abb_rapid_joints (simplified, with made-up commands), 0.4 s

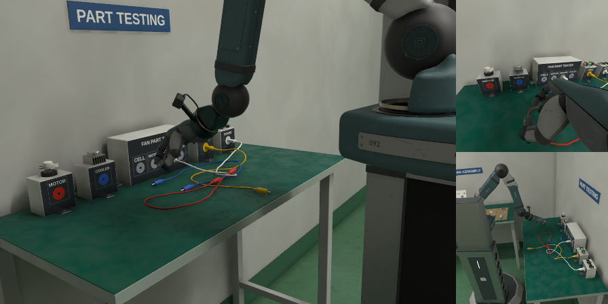R joints 76 38 130 -39 54, 222 -497 904, 57 -26 -78, -44 -90 -2, 15, tips 17 26 107, 17 68 108, 6 43 74. Torso joints 671. Base. Camera 734 239 1148, -69 -69 -24, -70 71 -3
MoveAbsJ [75.9,37.9,130.4,-38.8,53.7], v10, fine, tool0;
g_MoveTo 14.6;
Set_thumb [17.3,26.3,106.7];
Set_index [17.2,68.5,108.1];
Set_middle [6.4,43.2,74.0];
Set_torso [671.1];
Set_base [0.0,0.0,0.0];

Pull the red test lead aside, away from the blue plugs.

MoveAbsJ [79.7,43.5,134.2,-43.0,51.8], v200, fine, tool0;
g_MoveTo 14.3;
Set_thumb [17.3,26.2,106.7];
Set_index [17.2,68.5,108.0];
Set_middle [6.4,43.3,73.8];
